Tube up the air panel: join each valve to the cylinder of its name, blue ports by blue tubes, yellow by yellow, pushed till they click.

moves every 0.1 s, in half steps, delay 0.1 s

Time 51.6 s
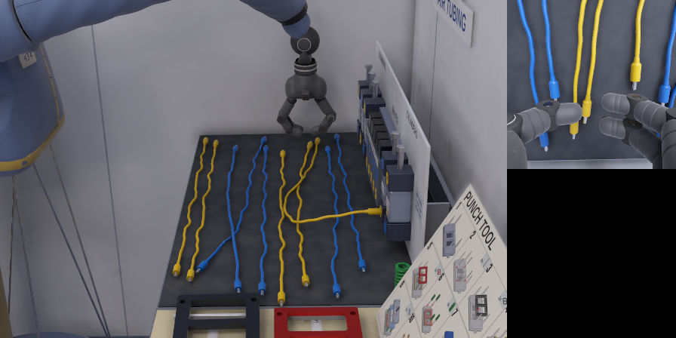C524 R529692752500600504401500512020t500478659i515520660m485520660e475558663

R503526501500506500500
R499530503
R499520503
R498508501
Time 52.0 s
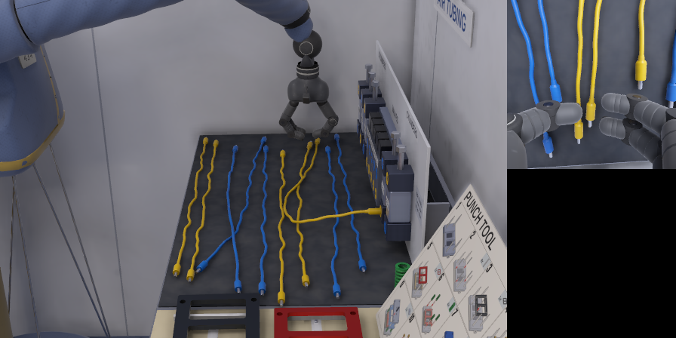C524 R531696752500600504401500517020t500478659i515520660m485520660e476562663

hold
R498498501
hold
hold
R496506502
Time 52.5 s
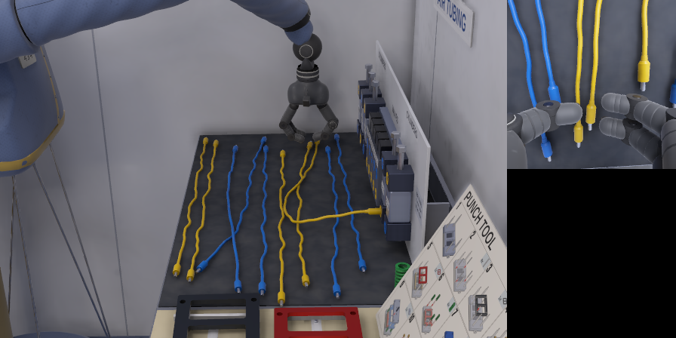C524 R531697752501600504401500517020t500478659i515520660m485520660e476563663

R495514503
R495520503
R496522502
R496520502
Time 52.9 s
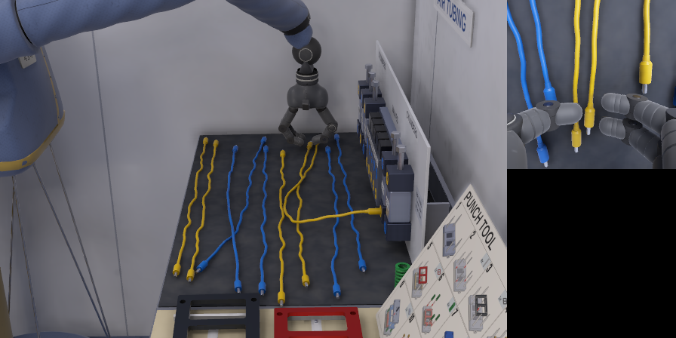C524 R530701752500600504401500517020t500478659i515520660m485520660e477566664

R496514502
R486506502e500502509
R476500505500496500500e499498507
R470498507
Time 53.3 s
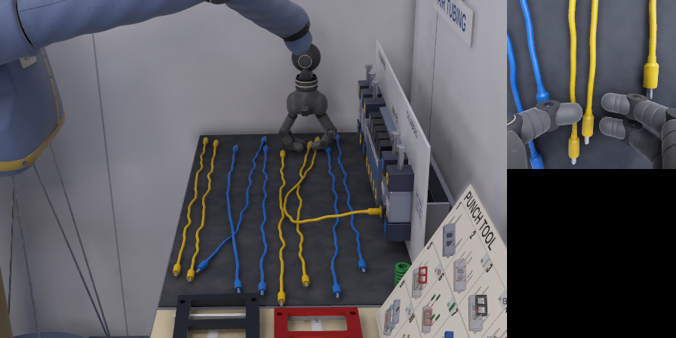C524 R529704752500600504401500517020t500478659i515520660m485520660e477566664

R474500505500496500500
R495502503
R509506500
R509506500
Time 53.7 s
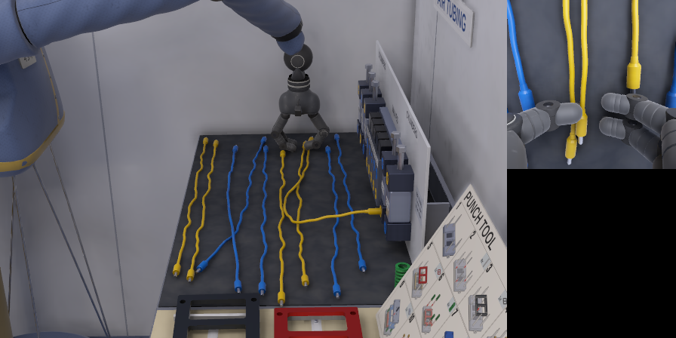C524 R525704753501600504401500514019t500478658i515520660m485520660e477566663

hold
Rt500497502
R500502500t500496503
hold
